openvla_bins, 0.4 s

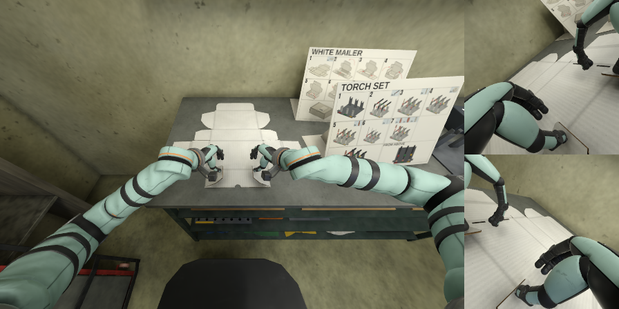R 82 29 538, -29 51 81, -24 -86 46, 34, tips 21 15 104, 18 63 106, 4 62 105. L -47 31 539, 29 52 81, -24 85 -46, 33, tips 21 -16 105, 18 -62 105, 4 -63 105. Base. Head 0 43. Camera 487, 0 -63 -78

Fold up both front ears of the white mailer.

126 139 142 127 127 126 109 121 129 128 128 128 128 128 128 128 130 139 142 128 131 129 108 124 128 128 128 128 128 128 128 128 128 128 128 128 128
